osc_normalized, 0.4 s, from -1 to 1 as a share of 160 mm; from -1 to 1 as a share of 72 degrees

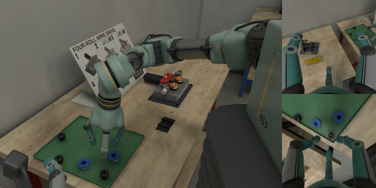R 451 -195 120, 16 -1 -99, -91 38 -15, 48, tips 0 -35 147, 26 15 147, -27 15 147. L 504 147 304, 69 -54 -47, -42 -84 35, 142, tips 0 82 147, 71 -41 147, -71 -41 147. Base. Camera 319 345 624, 4 -86 -51, -100 -5 0

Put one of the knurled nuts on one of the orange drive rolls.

[0.005, 0.028, -0.217, 0.001, 0.064, 0.067, 0.49, 0.000, 0.017, -0.008, -0.042, -0.016, -0.012, 0.040, -0.020, -0.012, 0.000, 0.002, 0.000, 0.000, 0.000, 0.000, -1.00, 0.000, 0.000, 0.000, 0.000, 0.000, 0.000, 0.000, 0.000, 0.000, 0.000, 0.000, 0.000]
